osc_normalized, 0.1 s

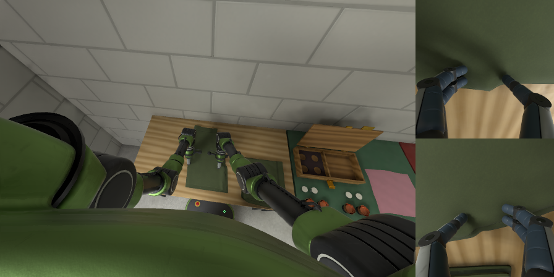R 435 19 22, 2 0 -100, 99 11 2, 61, tips 0 -40 146, 12 38 146, -12 39 147. L 411 223 21, 1 0 -100, -99 -12 -1, 62, tips 0 40 146, 12 -39 147, -12 -39 146. Base. Camera 96 17 1003, 45 11 -89, 25 -97 0

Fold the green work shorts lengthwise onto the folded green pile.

[0.000, 0.002, -0.007, 0.000, 0.000, 0.000, 0.02, 0.000, 0.000, 0.000, 0.000, 0.000, 0.000, 0.000, 0.000, 0.000, 0.000, 0.000, -0.006, 0.000, 0.000, 0.000, 0.02, 0.000, 0.000, 0.000, 0.000, 0.000, 0.000, 0.000, 0.000, 0.000, 0.000, 0.000, 0.000]
